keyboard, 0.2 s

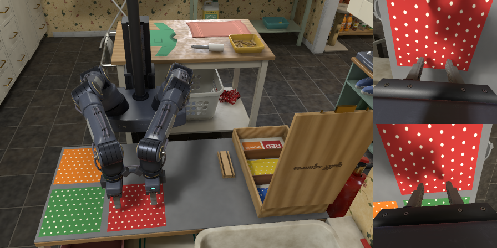R -224 901 703, 0 100 1, 12 1 -99, 47. L -101 901 719, 0 100 1, -13 -1 99, 47. Base. Camera 946, 1 62 78, 100 -2 0

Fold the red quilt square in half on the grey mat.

R> f19 s1 L> d1 f19 s2
